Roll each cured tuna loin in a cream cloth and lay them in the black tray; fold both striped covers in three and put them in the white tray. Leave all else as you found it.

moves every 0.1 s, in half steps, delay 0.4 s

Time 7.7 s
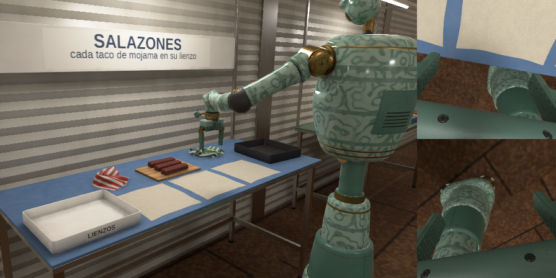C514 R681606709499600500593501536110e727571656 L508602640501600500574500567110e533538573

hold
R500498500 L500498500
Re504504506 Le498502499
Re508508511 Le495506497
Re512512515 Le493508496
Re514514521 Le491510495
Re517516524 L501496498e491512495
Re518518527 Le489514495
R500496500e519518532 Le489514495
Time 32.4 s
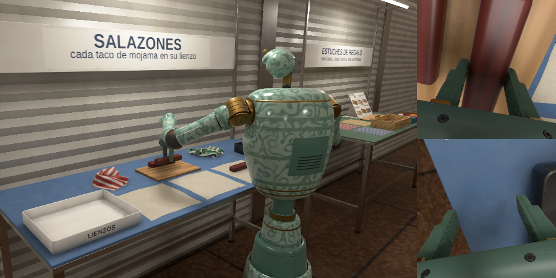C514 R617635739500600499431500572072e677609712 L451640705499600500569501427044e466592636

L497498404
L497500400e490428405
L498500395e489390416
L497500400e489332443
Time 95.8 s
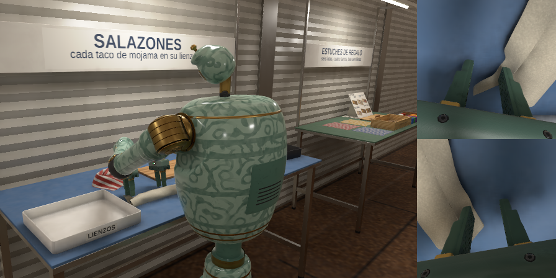C514 R448652643513598486431519570033e508603624 L418653615513598487569481430033e424597551

R505450496506500505500 L504452497507500508500
R507448495506500505510 L507448495506500505511
R516456495 L512454490
R528468499500500500511 L517466484500500500510
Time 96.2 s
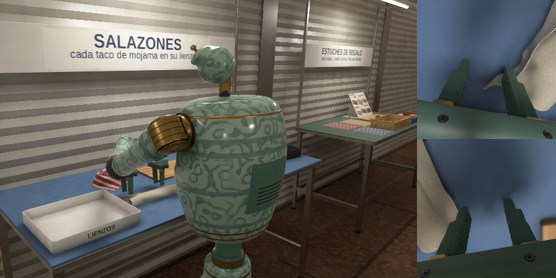C514 R445650647504600496430506571041e509605623 L415651618504600496570494429041e422597549

R544474502 L524472479
R556478504500498500510 L532476474500500500510e489502481
R571482507 L537480467e489504478
R577488508 L538486466
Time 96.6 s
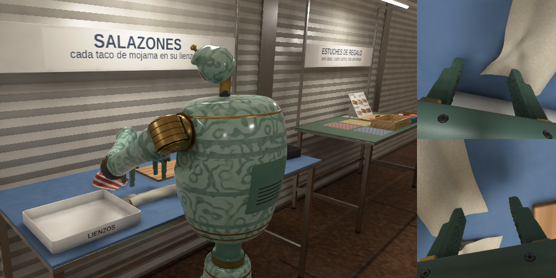C514 R446640646500600500430500571055e513606626 L416640617500600500570500429056e419596545

R552494504 L525494477498500499500
R520498501 L509498491
hold
hold
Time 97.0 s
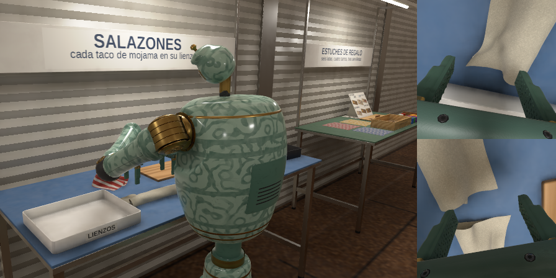C514 R458635647499600501430499571076e525608635 L422635612499600501570501429076e416596541

R531500523 L513502505
R560500544 L527502509
R575502554 L532504512
R574502554 L530504511
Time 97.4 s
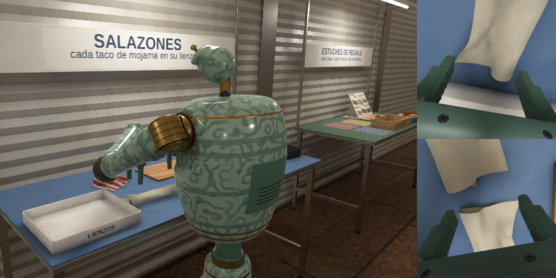C514 R464634647499600500429499571076e531608638 L425634609500600500570500429076e414596539

R573500551 L529504508
R571500550 L528504507
R570502552 L529504510
R572502553e560492515 L530504511
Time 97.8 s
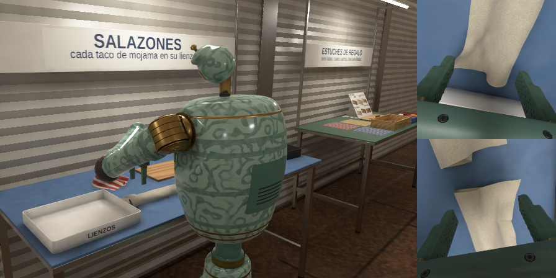C514 R474635655499600500430500571076e540609642 L429635610500600500570500429076e416596541

R572502553e559490512 L529504510
R567500548e548494507 L527504509
R542500528 L518502505
hold
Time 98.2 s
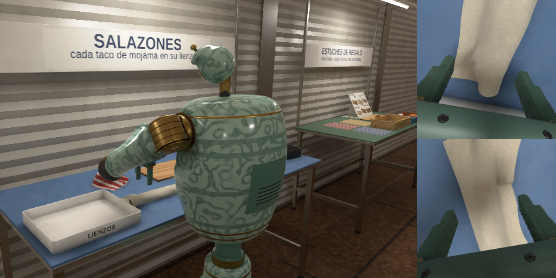C514 R492635668499600500430500571076e557609646 L436636613500600500570500429076e419597545

R500498500
hold
R499502497 L503502499
R492518489 L514516507e520516506
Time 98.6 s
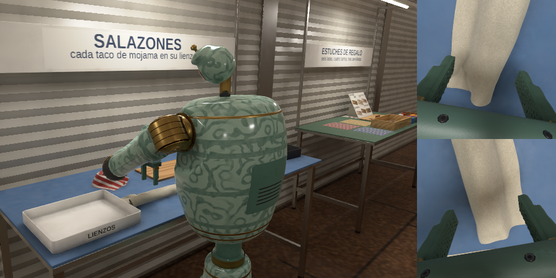C514 R503636676499600500430500571076e564608646 L441637614500600500570500429076e420597546

R486536479501500498503 L524532515500500500503
R486542479 L525540513
R489540483500500500500 L520540510
R494536490 L511536505
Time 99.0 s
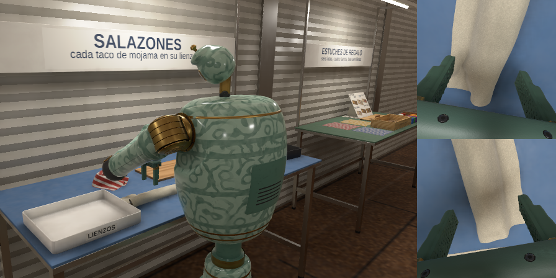C514 R503636676500600500430500571076e564608646 L441637614500600500570500429076e420597546

R497534496 L504532502
R498532499 L500532500
R501530498 L500530500
R501528498 L500528500
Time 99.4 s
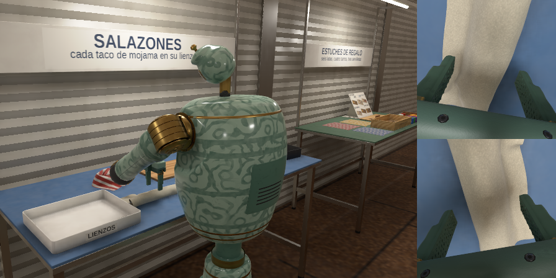C514 R500644672500600500430500571079e561614640 L446645617500600500570500429076e427602548

R500524500 L501524498
R501514498 L501514498
hold
hold
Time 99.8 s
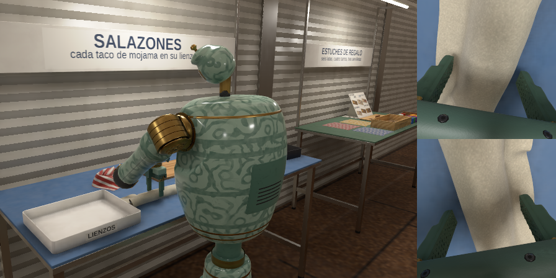C514 R500651671500600500430500571079e559618635 L446652617500600500570500429079e429606547

hold
R500500500500500500496 L500500500500500500496
hold
L500498500500500500496
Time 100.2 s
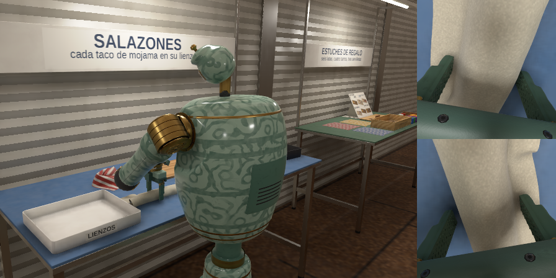C514 R500655671500600500430500571079e558620633 L446655617500600500570500429079e430607547

R498498499500500500496
L501498498500500500496
R501498498500500500496 L501500498
L500500500500500500496
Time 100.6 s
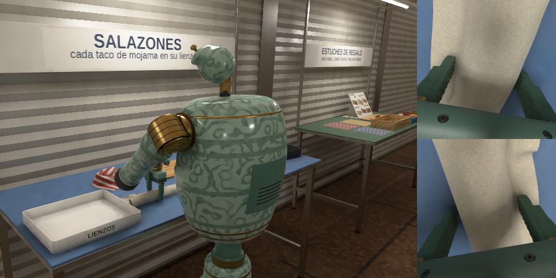C514 R500655671500600500430500571075e558620633 L446656617500600500570500429071e430607547

R500500500500500500496
R500500500 L500498500500500500496
R500498500500500500496 L501500498
L501500498500500500496
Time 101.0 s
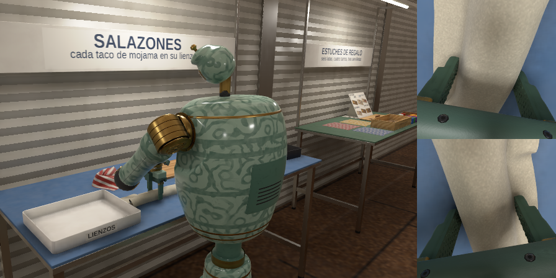C514 R500655671500600500430500571067e558620633 L446656617500600500570500429063e430607547

R501500498500500500496
R501500498 L500498500500500500496
R500498500500500500496
R500498500 L500500500500500500496
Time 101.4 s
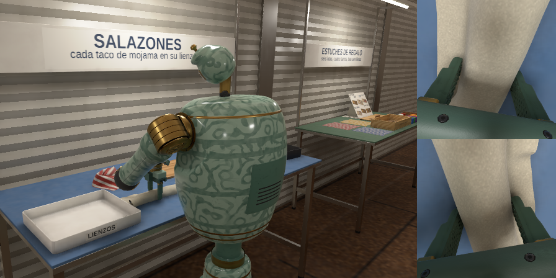C514 R499655671500600500430500571059e558620633 L446656617500600500570500429055e430607547

R500500500500500500496
hold
hold
L500500500500500500496
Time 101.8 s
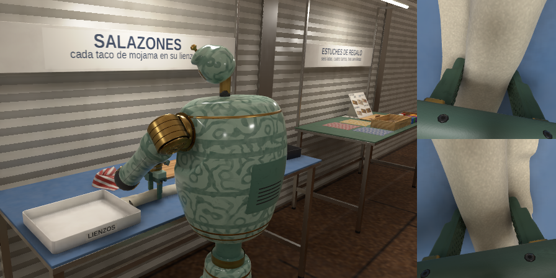C514 R500655671500600500430500571051e558620633 L446655617500600500570500429050e430607547

R501500498500500500496
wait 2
R500478500500502500500 L501478498500502500500
R500458500500506500500 L501458498500504500500
R500448500502506501500 L498448499502506501500
R499448497500506500500 L496448498500506500500e487484507
R497452496500506500500 L497452496500506500500e487482507
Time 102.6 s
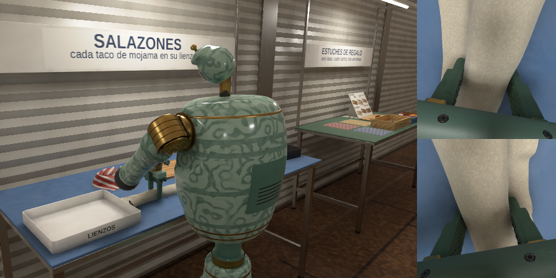C514 R500655671500600500430500571050e558620633 L446655617500600500570500429050e430607547

R496458498500506500500 L497458496500506500500
R496464498500506500500 L496464498500506500500
R497470496500508500500 L497470496500508500500
R496474495499518502500 L496474495500518500500
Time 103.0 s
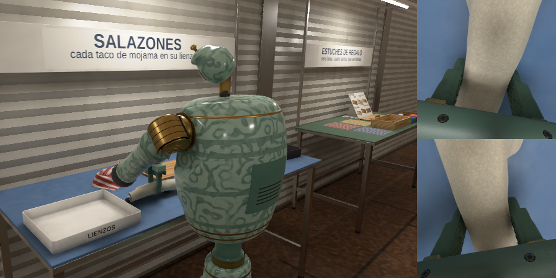C514 R499645671500600500433500574050e559615639 L445646617500600500567500426050e427603548

R496478495499528502500 L492478494500530500500
R492480494500534500500 L490480493500534500500
R488482492501536498500 L488482492500536500500
R485484490500536500500 L485482490500536500500
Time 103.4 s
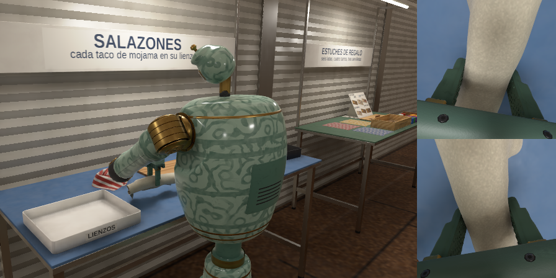C514 R499638671501600500437500577050e560611644 L445639617500600500564500423050e424599549

R483484489502536501500 L483482489500536500500
R480482487502536501500 L480484485500536500500e480488487
R476482485499534502500 L477484484500534500500e479488485
R472484484499534502500 L475484483500534500500e483492485
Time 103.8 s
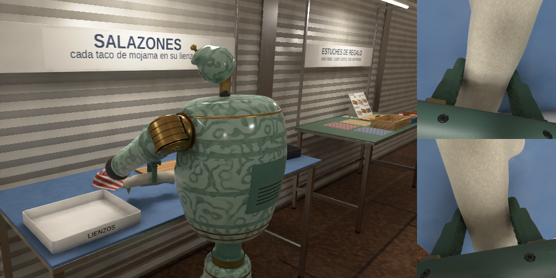C514 R497634670501600500457500590050e559608646 L443635616500600500543500410050e422597548

R471486483500536500500 L473484482500536500500e484494483
R469486482500536500500 L472486479500536500500e479490480
R467486481500536500500 L471488478499534502500e474484476
R464488479499534502500 L467488476500534500500e477488475
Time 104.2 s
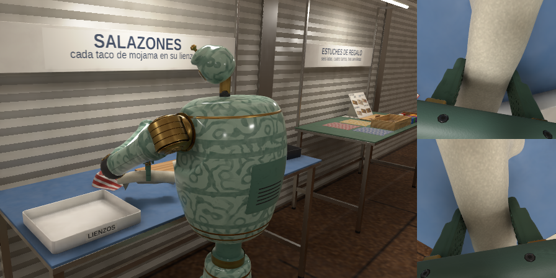C514 R492631668500600500482500598050e556605648 L438632613500600500518500402050e418596546

R460488477499534502500 L465488475500536500500
R458488476500536500500 L465488473500536500500e481494472
R456488475502536501500 L463490472500534500500e477488470
R456490473502534501500 L460490473500534500500e480490469
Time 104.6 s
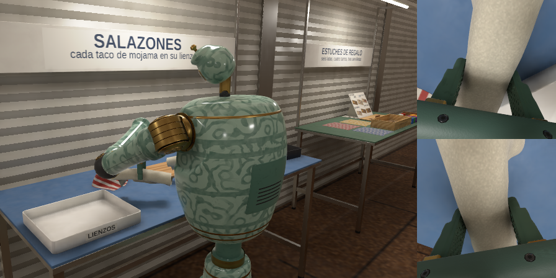C514 R485628664501600500509500600050e550603650 L432629609500600500491500400050e414593541

R454492472500534500500 L458490472500534500500
R449492472499536502500 L457492469500536500500e483494467
R449492472499536502500 L454494467500536500500e482490466
R446492470500536500500 L452494466500536500500
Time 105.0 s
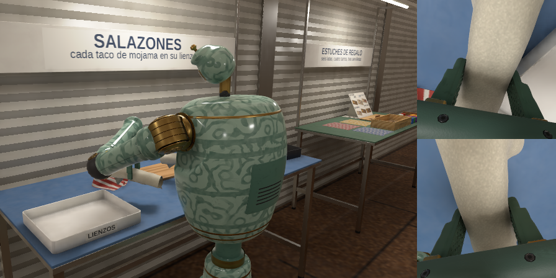C514 R476626659500600500535500594050e542601649 L424627604500600500465500406050e410592535

R444494469502536501500 L452494466500534500500
R442496468502534501500 L450494465499534502500
R448496469499532502500 L452494466499532502500e487490469
R468496479499520502500 L471496478500522500500e489488478
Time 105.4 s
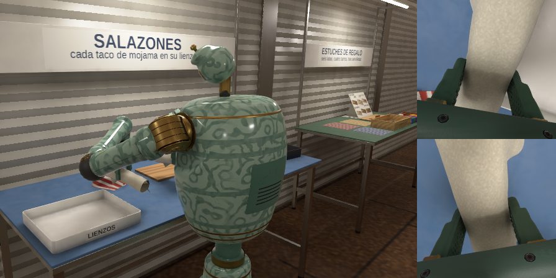C514 R465625653500600499558500581050e532600646 L414626597500600500441500419050e406591528

L490498493500508500500e494492490
hold
hold
L501496498
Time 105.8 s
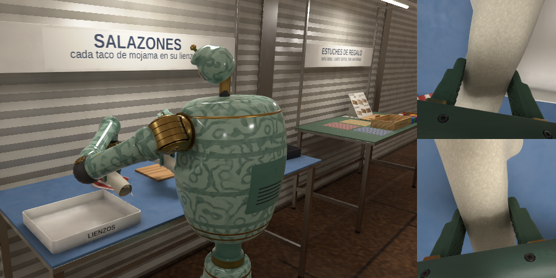C514 R453625647500600499577500564050e520599640 L403625590500600500423500436050e404590521

hold
hold
R501496498
hold
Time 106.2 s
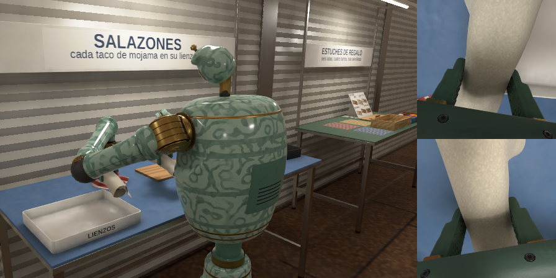C514 R452625646500600499579501561050e518599639 L402626590500600500421500439050e403590519

hold
hold
hold
hold
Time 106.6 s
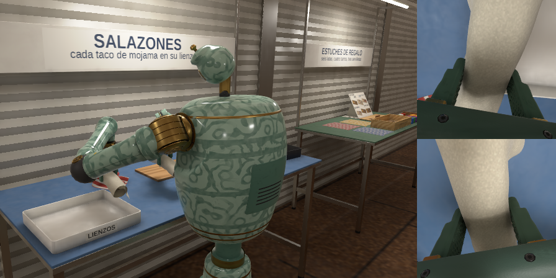C514 R452625646500600499579500561050e518599638 L402625590500600500421500439050e403589519

hold
hold
hold
B500498500
